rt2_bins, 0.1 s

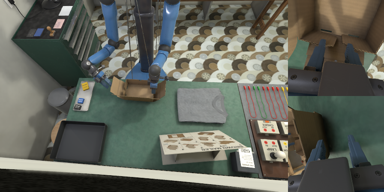R 494 -244 67, 37 64 -67, -2 -72 -70, 50. L 520 115 79, 7 -2 -100, -100 4 -7, 43. Base. Camera 1070 141 1088, -44 -9 -90, -8 100 -6

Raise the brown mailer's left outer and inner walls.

0 128 137 133 128 128 128 120 128 128 128 128 128 128 129 128 128 128
